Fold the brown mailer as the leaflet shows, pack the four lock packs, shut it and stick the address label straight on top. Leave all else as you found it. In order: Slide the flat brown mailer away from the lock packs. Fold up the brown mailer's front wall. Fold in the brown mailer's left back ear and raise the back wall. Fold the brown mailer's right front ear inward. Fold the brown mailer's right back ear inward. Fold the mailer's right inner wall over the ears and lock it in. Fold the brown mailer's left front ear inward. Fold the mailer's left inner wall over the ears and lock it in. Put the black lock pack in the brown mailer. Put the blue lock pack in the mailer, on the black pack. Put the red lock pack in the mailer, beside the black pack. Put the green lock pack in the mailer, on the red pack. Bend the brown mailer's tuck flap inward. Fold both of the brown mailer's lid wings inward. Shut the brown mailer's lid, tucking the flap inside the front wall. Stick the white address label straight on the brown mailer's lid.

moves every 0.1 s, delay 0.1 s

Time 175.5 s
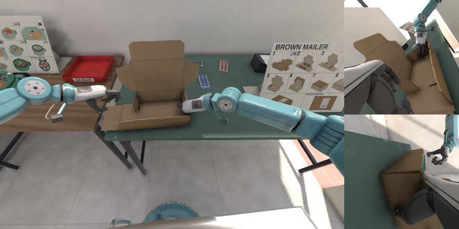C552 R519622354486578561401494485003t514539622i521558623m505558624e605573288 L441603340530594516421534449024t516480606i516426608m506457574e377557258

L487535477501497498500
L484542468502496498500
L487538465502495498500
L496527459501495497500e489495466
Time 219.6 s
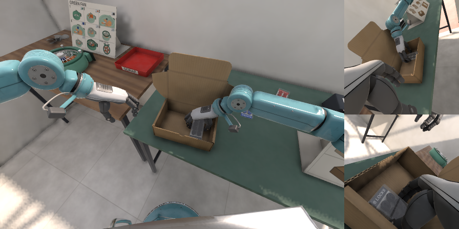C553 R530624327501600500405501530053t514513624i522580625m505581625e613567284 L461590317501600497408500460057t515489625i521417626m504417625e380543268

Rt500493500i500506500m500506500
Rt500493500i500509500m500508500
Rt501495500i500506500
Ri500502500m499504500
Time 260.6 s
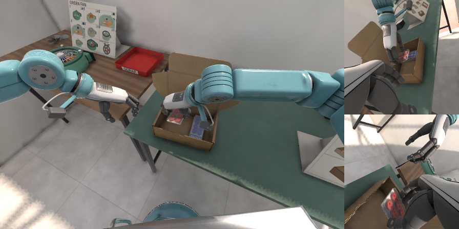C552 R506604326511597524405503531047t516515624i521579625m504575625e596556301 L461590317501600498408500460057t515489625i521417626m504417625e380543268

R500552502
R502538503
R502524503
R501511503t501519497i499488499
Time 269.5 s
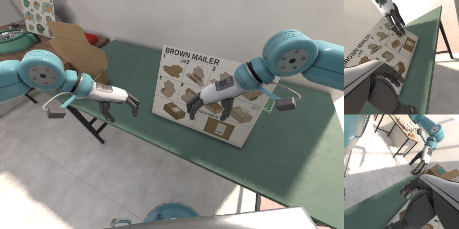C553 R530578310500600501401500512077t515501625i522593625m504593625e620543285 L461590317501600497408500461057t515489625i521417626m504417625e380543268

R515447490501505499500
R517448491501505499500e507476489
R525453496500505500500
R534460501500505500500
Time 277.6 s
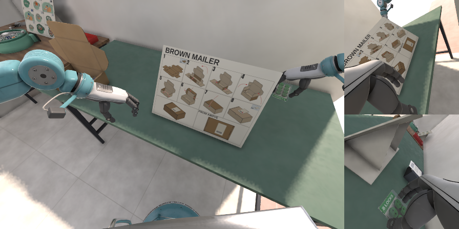C553 R616591351509599508418503557048t515514624i522578625m505577625e632541265 L461591317501600497408500461057t515489625i521417626m504417625e380543268

R489448478499495501500
R489448478498495501500
R488448479498495502500t501521496m500491498e503487494
R488451480499496502500
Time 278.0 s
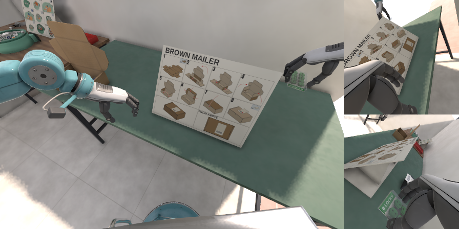C553 R611569342508599507414503551048t515514625i521577625m505577625e634536260 L461591317501600497408500460057t515489625i521417626m504417625e380543268

R493468487499497501500
hold
hold
hold
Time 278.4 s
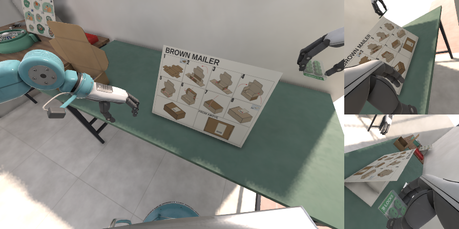C553 R609558337506600507413502548048t515514624i521577625m504577625e634535260 L461590317501600497408500461057t515489625i521417626m504417625e380543268

R499500500
R497488495500499500500
R492468487500497500500
R486454480500496501500
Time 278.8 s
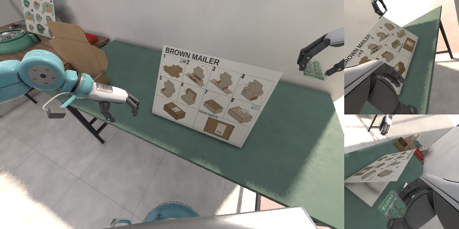C553 R608554336506600507412502548048t515514624i521577625m504577625e634534260 L461590317501600497408500461057t515489625i521417626m504417625e380543268

R480452476499496501500
R472460475499496501500
R463470474499495500500
R455480473499495501500
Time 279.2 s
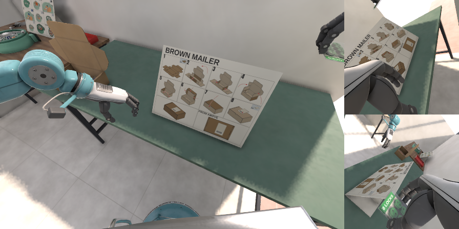C553 R600538327505600507410502543048t515514624i521577625m504577625e633531262 L461590317501600497408500460057t515489625i521417626m504417625e380543268

R451488474498496501500
R449492475498496501500
R448493475499495501500t502521497e495493508
R448494475499495501500e494491511
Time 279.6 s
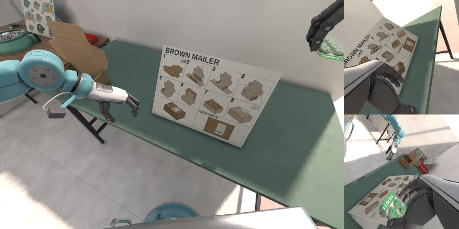C553 R578531315504600505407502536048t515514624i521577625m504577625e631528265 L461591317501600497408500460057t515489625i521417626m504417625e380543268

R448494474499495502500e492490514
R448494475499495502500e489490519
R448494475499496502500e485485521
R449501478498496501500
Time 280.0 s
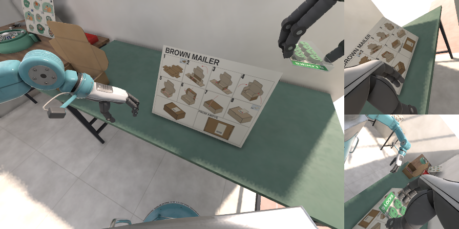C553 R556528304503600505404502530048t516514625i521577625m504577625e627523273 L461591317501600497408500460057t515489625i521417626m504417625e380543268

R450512482498495501500
R458527491499495502500
R470542502499495502500
R481551510499495501500
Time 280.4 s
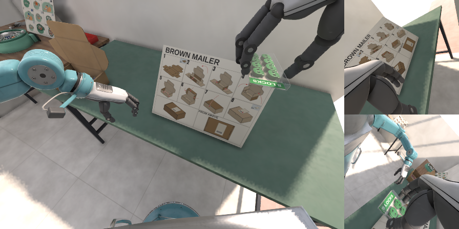C553 R537535298502600503403501523048t516514625i521577625m504577625e621523281 L461590317501600497408500460057t515489625i521417626m504417625e381543268

R487555515499496501500
R490556516499496501500e502524503
R491556516499495501500e499523504
R491555516500495501500e497522505
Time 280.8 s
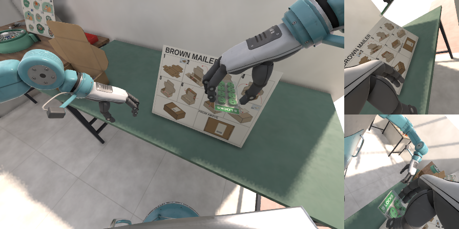C553 R532558304502600501401501517048t516514625i521577625m504577625e621533283 L461590317501600497408500461057t515489625i521417626m504417625e380543268

R491556516500496501500
R491556516500496501500
R491556516499496501500
R493543512500497500500
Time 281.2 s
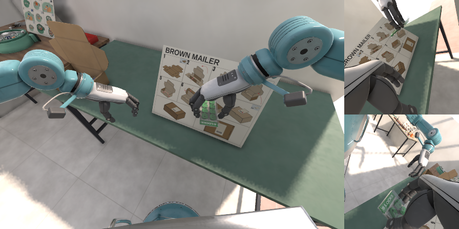C553 R528579309500600500401500511048t516514625i521577625m504577625e619541286 L461590317501600497408500460057t515489625i521417626m504417625e380543268

R497522506
R499505501501499500500
R500500500
R500500500500500500500
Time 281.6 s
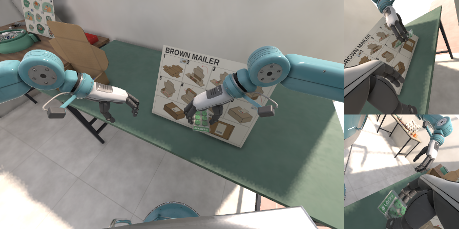C553 R526590313500600500400500508048t516514625i521577625m504577625e617546287 L461590317501600497408500460057t515489625i521417626m504417625e380543268

hold
B501503499
B502509497
B503515495
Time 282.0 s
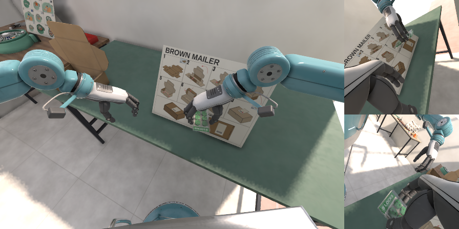C553 R526590312500600500400500508048t516514625i521577625m504577625e616546287 L461590317501600497408500460057t515489625i521417626m504417625e380543268

B504521494
B505527492
B507532490
B508537488
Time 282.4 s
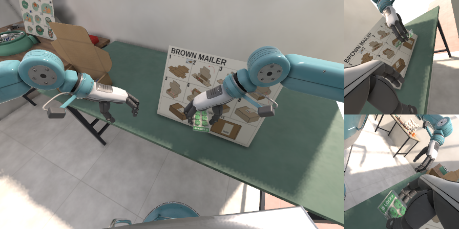C553 R526590312500600500400500508048t516514625i521577625m504577625e618546288 L461590317501600497408500460057t515489625i521417626m504417625e382543267

R500500501 B509543487
B510547486
B511551484
B512555483
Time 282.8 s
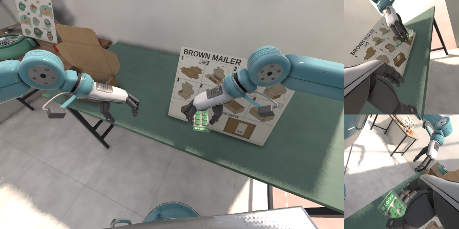C553 R526590313500600500400500508048t516514625i521577625m504577625e617546287 L461590317501600497408500460057t515489625i521417626m504417625e380543268

B513559482
B514562481
Rt500521496i500488498 B514565479
B515567479
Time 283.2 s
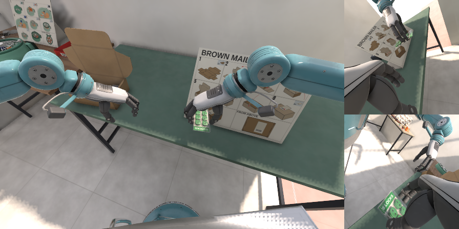C553 R526590313500600500400500508048t516514625i521577625m504577625e620546288 L461590317501600497408500460057t515489625i521417626m504417625e384543266

B515568479
B515569478
B515570478
B516571478
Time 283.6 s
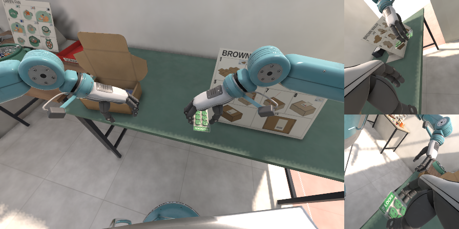C553 R526590313500600500400500508048t516514624i521577625m504577625e617546287 L461590317501600497408500460057t515489625i521417626m504417625e380543268

B516570478
B515569479
B515567479
B514565479
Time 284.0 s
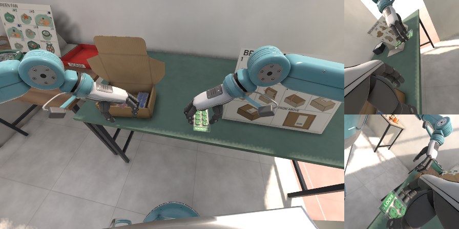C552 R526590313500600500400500508048t516514624i521577625m504577625e617546287 L461590317501600497408500461057t515489625i521417626m504417625e380543268

B514563480
B513560482
B512557483
B511553484
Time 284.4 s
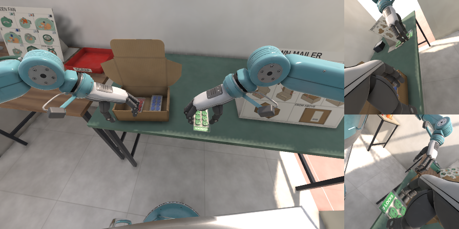C553 R526590313500600500400500508048t516514624i521577625m504577625e617546287 L461591317501600497408500461057t515489625i521417626m504417625e381543268

B511548485
B510543486
B508539487
B507534489
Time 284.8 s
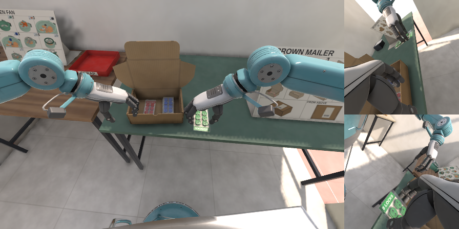C553 R526590313500600500400500508048t516514624i521577625m504577625e619546287 L461591317501600497408500461057t515489625i521417626m504417625e382543267

B506529491
B505523493
B503517495
B502510497
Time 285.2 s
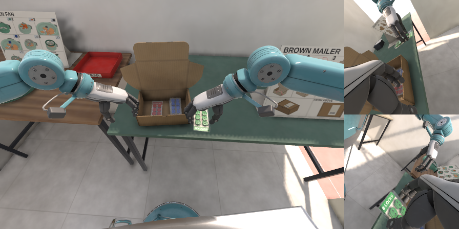C553 R526590313500600500400500508048t516514624i521577625m504577625e618546287 L461591317501600497408500461057t515489625i521417626m504417625e381543267

B501504499
hold
hold
hold
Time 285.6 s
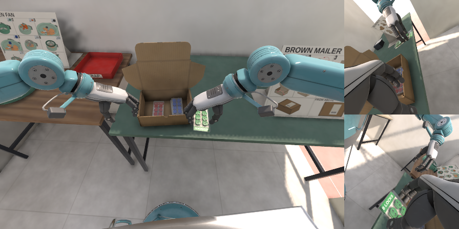C553 R526590313500600500400500508048t516514624i521577625m504577625e617546287 L461590317501600497408500460057t515489625i521417626m504417625e380543268

hold
R484503512501498500500t502522496i499488498m500491497
R469506525503497499500
R461508530503496499500
R461507530504496499500
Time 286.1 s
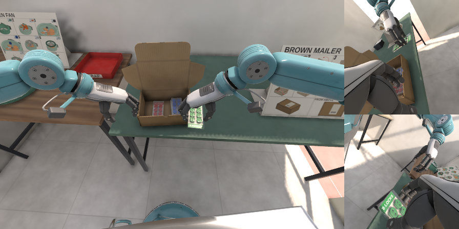C553 R518592319501600502400501505048t516514624i521577625m504577625e606548296 L461591317501600497408500460057t515489625i521417626m504417625e380543268

R461507530504495500500
R461507531504496500500
R461508530504496500500t500523496i500487498
R462507530504496499500e456500516
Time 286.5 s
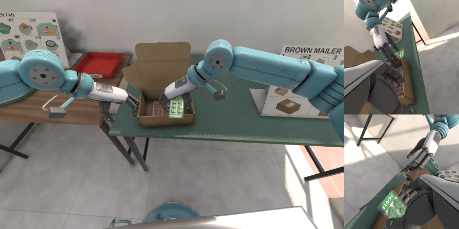C553 R502595332502600506400502499048t517514624i521577625m504576625e589550305 L461590317501600497408500460057t515489625i521417626m504417625e380543268

R462507530504496500500e455500513
R464507529505496500500e456500510
R477504518
R491501507
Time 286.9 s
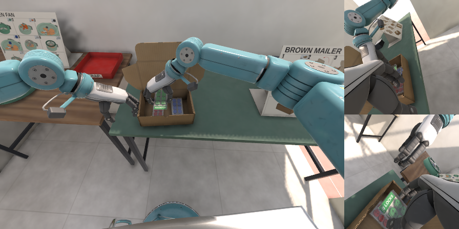C553 R488598343502599511400503493048t516514624i521577625m504577625e574550309 L461590317501600497408500460057t515489625i521417626m504417625e380543268

hold
hold
hold
R498519501
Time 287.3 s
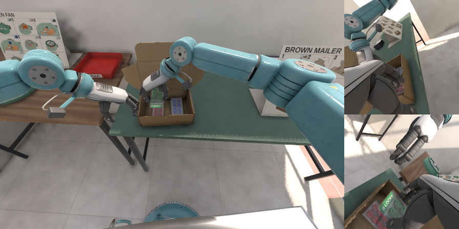C553 R486598345502599512400503493048t516514624i521577625m504577625e571550310 L461590317501600498408500461057t515489625i521417626m504417625e380543268

R497539502
R497549502
R499546503500501500500
R500535503
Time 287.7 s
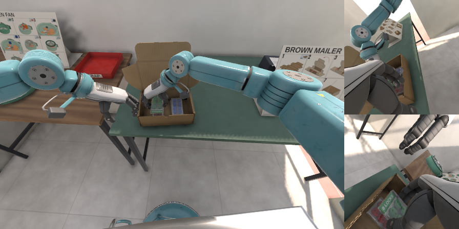C553 R485613345502599512400503493048t516514624i521577625m504577625e568560308 L461590317501600497408500460057t515489625i521417626m504417625e380543267

R500523504
R499510502
R499503501
hold
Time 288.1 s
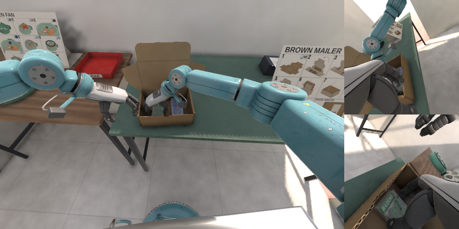C552 R484621347502599512400502494048t516514624i521577625m504577625e567563307 L461590317501600498408500460057t515489625i521417626m504417625e380543268

R501502500
hold
R500500500500500500500
hold
hold
hold
R500500500
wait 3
Rt500517498i500491499m500494499 Lt500495500i500503500m500504500
Rt500505500i500497500m500498500 Lt500494500i500505500m500505500
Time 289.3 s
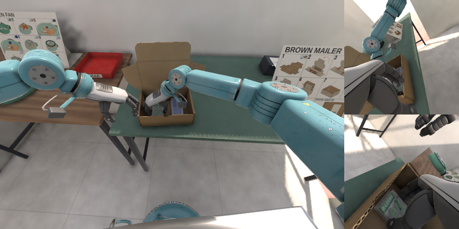C553 R484621347501599512400502494048t516514624i521577625m504577625e567563307 L461590317501600497408500461057t515489625i521417626m504417625e380543268

Rt500499500i500501500m500501500 Lt500494500m500505500
Rt500499500i500501500m500501500 Lt500496500i500505500m500505500
Rt500499500i500502500m500502500 Li500503500m500502500
Rt500498500i500502500m500502500 Lt501489498i500508499m500504499
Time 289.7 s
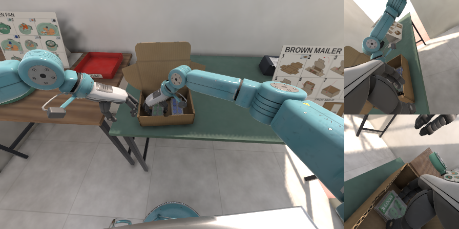C553 R484621347501599512400502494052t516511625i521579626m504578625e567563307 L461590317501600497408500460046t515483625i521422626m504423626e380543268

Rt500495500i500507500m500507500 Lt500498500i500502500m500502500
Rt500494500i500508500m500508500 Lt500501500m500501500
Rt500496500 Lm500499500
Rm500503500 Li500499500
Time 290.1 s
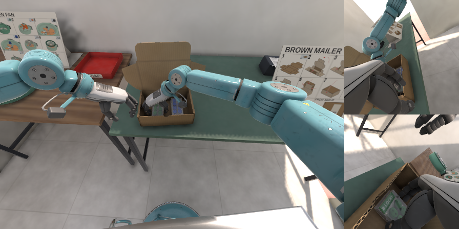C553 R484621347501599512400502494065t516506625i521586626m504586625e567563307 L461590317501600497408500460039t515480624i521426625m504426625e380543268

Lt500501500
Rt499500500
Rm500502500
hold
R500495500
R501475500
R501456501500501500500
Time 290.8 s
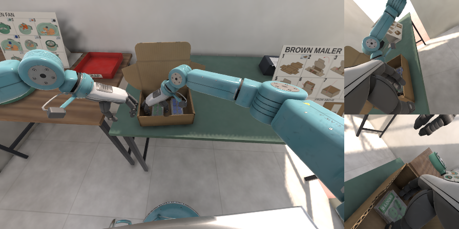C553 R485619347502599512400502494067t515505625i521588626m504588625e567563307 L461590317501600497408500460041t515481624i521425625m504425625e380543268

R502451503499505501500
R503457505499509503500m500499500 L501502504500501500500
R504464507499514505500e514482502 L504507520501507499500
R504469508499518506500 L506512536502512498500
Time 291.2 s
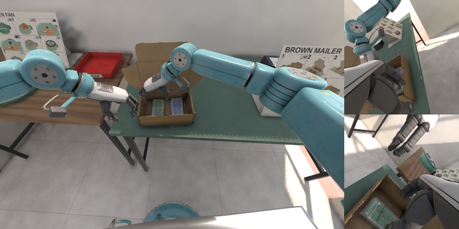C552 R486599349499599511400498506067t515505625i521588626m504588625e573553309 L461592321502600498407501464041t515481624i521425625m504425625e382544270

R505472509499519506500 L507515544502514497500
R505474510499519506500 L507517545502514497500
R506473511500519506500 L508516545503515498500
R506474511501519506500 L507514541503514498500
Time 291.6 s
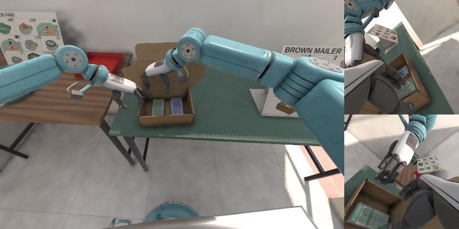C553 R488587352493599511406490534067t515505625i521588626m504588625e578548309 L465598339506600499401506485041t515481624i521425625m504425625e395550282

R506474512501519506500 L504508525502508499500
R506474512501519506500 L501503509
R506474511502519506500 L499500501501500500500
R506474511503519506500 L499500500
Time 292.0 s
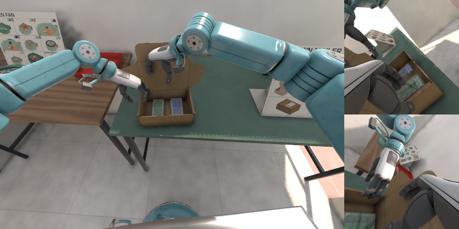C553 R490576358489598516420481558067t515505625i521588626m504588625e581544309 L466600346507600500401507492041t515481624i521425625m504425625e402552287

R506475511503519505500e501488501
R505474511503519505500e500487501
R505474511504519505500
R505474511504519505500
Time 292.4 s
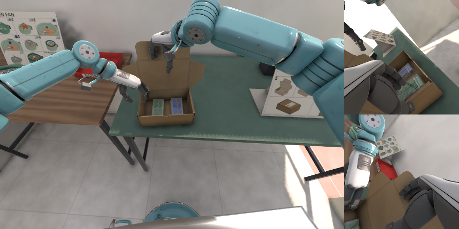C553 R492565363487596524441473576067t515505625i521588626m504587625e581539309 L466600346507600501401507492041t515481624i521425625m504425625e401552286

R505475511504519504500
R505475511505519504500m500501500
R505475511505519504500
R505475511505519503500
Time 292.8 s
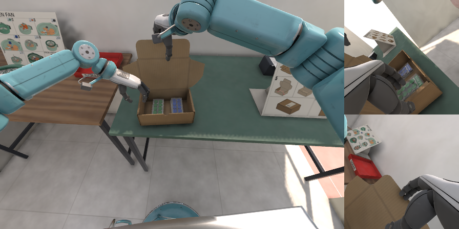C553 R494556367488594533463465586067t515505625i521588626m504587625e579536309 L466600346507600501401507492041t515481624i521425625m504425625e401552286

R505475511505519503500
R504477509505517502500e485484501
R502486505504510501500
R501495502502504500500
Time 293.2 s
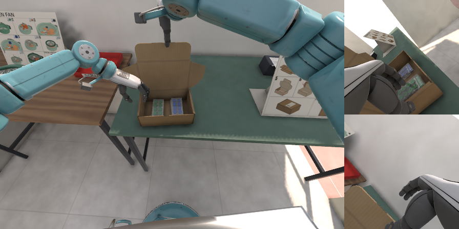C553 R497545371494591541487458590067t515505625i521588626m504588625e573531310 L466600346507600501401507492041t515481624i521425625m504425625e401552286

hold
hold
R500502500m500499500 L500501500t500499500i500501500
R502510498t500504500i500496500m500495500 L502508499t500495500i500505500m500505500
R503519497 L503516498
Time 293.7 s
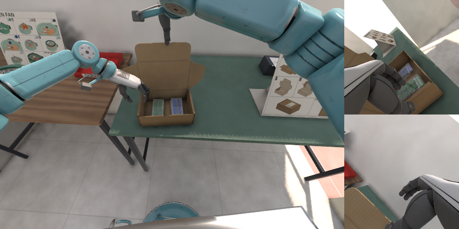C553 R497546372494590542488457590067t515506625i521588626m504587625e572531310 L466601346507600501401507492040t515481624i521426625m504425625e401553286

R503523498t500504500i500496500m500495500 L503520498t500495500i500505500m500505500e501506499
R501523499t500504500i500495500m500495500 L501521499t500496500i500505500m500505500
R500524499t500504500m500495500 L500521500t500496500i500505500m500505500
R500522500t500504500i500495500m500495500 L500520499t500496500i500505500m500505500
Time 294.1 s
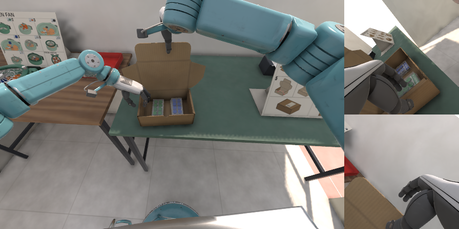C553 R497555371494590542488457590055t515511625i521581626m504581625e574536310 L466609345507600501401507492027t515475624i521433625m504432625e402556286

R500514500t500504500i500495500m500495500 L501512500t500496500i500505500m500505500
Rt500504500i500495500m500495500 L500504500t500496500i500505500m500505500
R500501499t500504500i500495500m500495500 Lt500496500i500506500m500505500
Rt500504500i500494500m500495500 Lt499496500i500506500m500505500
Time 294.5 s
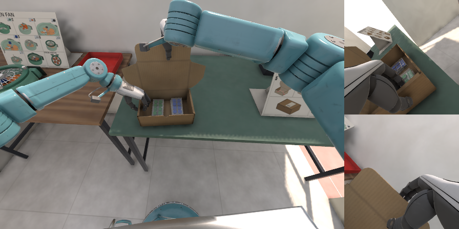C553 R497560371494590542488457590044t515515625i521576626m504574625e574539310 L467613345507600501401507492016t516470624i521439626m504438625e403558286

Rt500505500i500494500m500495500 Lt499495500i500506500m500505500
Rt500505500i500494500m500495500 Lt500495500i500506500m500505500
Rt500505500i500494500m500495500 Lt500495500i500501500m500505500
Rt500505500i500494500m500495500 Lt501494498i500506498m500502499
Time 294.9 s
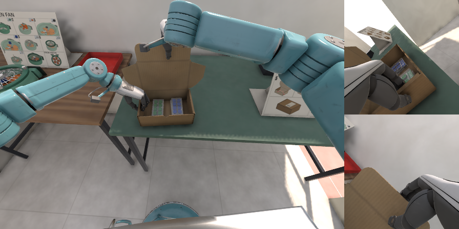C553 R497560370494591542488458590034t515520625i521569626m504569625e574539310 L467613345507600501401507492008t515466625i521444626m504443626e403558286

Rt500505500i500494500m500495500 Lt502482493i499513494m500505497
Rt500506500i500494500m500495500 Lt503472487i499520490m501509494
Rt500506500i500494500m500495500 Lt504471486i499520490m501509495
Rt500506500i500494500m500495500 Lt504470486i500521490m501510495
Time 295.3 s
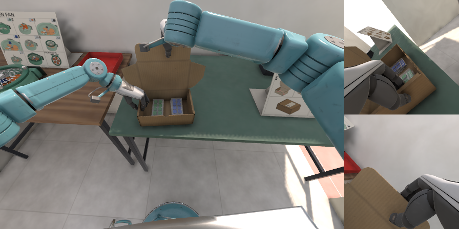C553 R498560371494591542488458590019t515527625i521561626m504562625e574539310 L467613345507600501401507492004t514464624i518446625m504444625e403558286

Rt500506500i500493500m500495500
Rt500506500i500493500m500495500
Rt500506500i500494499m500495500
Ri500497499m500495500
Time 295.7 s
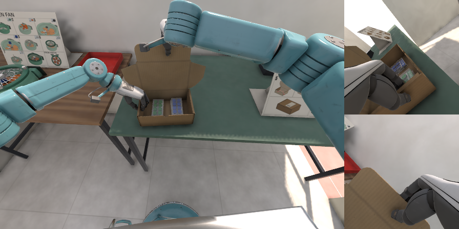C553 R498560371494591542488457590006t515533625i521554627m504556625e574539310 L467613345507600501401507492004t515464624i520446625m505444625e403558286

Rt500507498i499493498m500499499
R500500500501500500500t501519493i499487495m500496497
R501502494507500501500t503528487i498480491m500494496
R502503487513500502500t504531485i497479490m500493496
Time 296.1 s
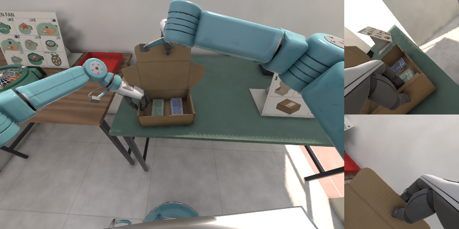C553 R497560370494590543488456589000t515536625i522550625m504551624e575539310 L467613345507600501401507492004t515463624i521445625m505444625e403558286

R502505483517500502500t503531485i497479490m500494497e512511497
R502508483517500502500e509512497
R501512485517500502500t503530486m501494497e507517497
R502515487517500502500t504530486e505520497
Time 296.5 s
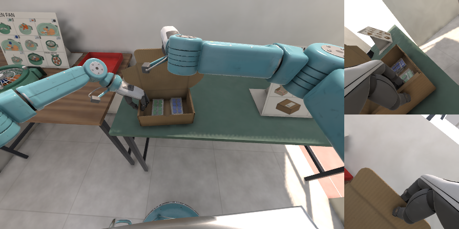C553 R498561365492579560489439579000t515537624i521550625m504550623e578543310 L467613345507600501401507492004t515463624i521445625m505444625e403558286

R502518489517500502500e503520497
R502522491517500502500e501522497
R502525493517500501500e499524496
R501527496516500501500e497524496
